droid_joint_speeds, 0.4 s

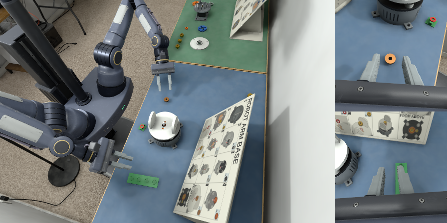R joints -37 -2 -46 134 85 8 60, 445 -217 138, 74 27 -62, 35 -94 0, 22. L joints 93 48 89 131 -38 32 132, 377 191 65, 39 -67 -64, -87 -50 0, 40. Torso joints 467. Base. Camera 728 -330 813, -31 45 -84, 89 45 -9

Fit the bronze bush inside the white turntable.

[0.00, 0.00, 0.00, 0.00, 0.00, 0.00, 0.00, 0.80, -0.39, 0.00, -0.52, 0.02, -0.19, -0.37, 0.06, 0.64, 0.000, 0.000, 0.000, 0.000]
